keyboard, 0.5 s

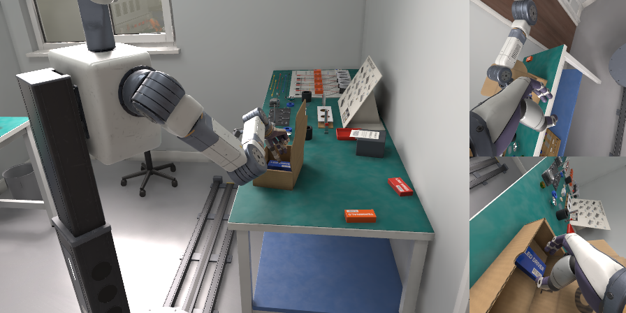R 143 697 1411, 40 91 -13, 31 0 95, 59, tips 15 9 124, 24 84 125, 6 84 125, -10 40 66, -21 39 59. L -198 597 1414, 19 97 16, -65 0 76, 36, tips 15 -21 125, 24 -72 126, 6 -73 126, -10 -40 67, -22 -39 60. Base. Camera 764, -2 44 90, 100 6 0

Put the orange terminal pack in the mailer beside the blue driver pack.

R> a29 r47 s65 i1 q1 j3 x1
